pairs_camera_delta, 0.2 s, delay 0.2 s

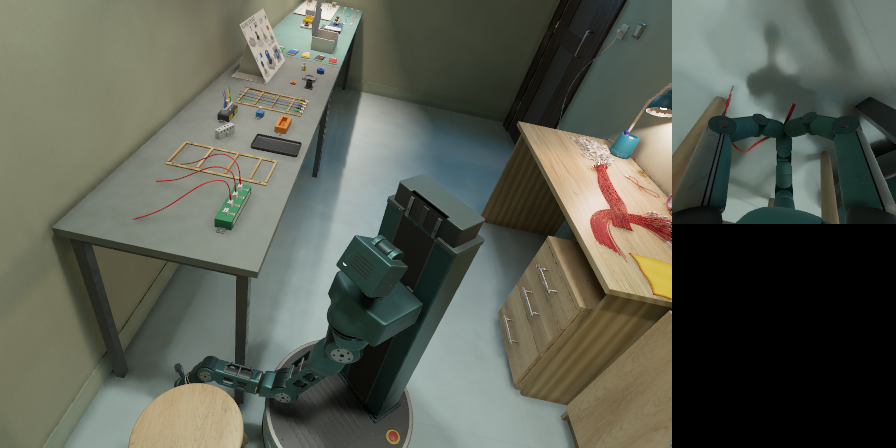R -527 655 1463, -17 76 63, 97 2 24, 2, tips 0 -9 137, 9 5 137, -8 5 137. Base. Camera 1620, 16 -77 -62

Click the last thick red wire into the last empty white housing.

position x=+1 y=-3 z=-2 grip=-2 thumb thumb_x=+0 thumb_y=+7 thumb_z=-4 index index_x=-7 index_y=-5 index_z=-5 middle middle_x=+8 middle_y=-5 middle_z=-6 | base forward=+0 left=+0 turn_left=+0.0
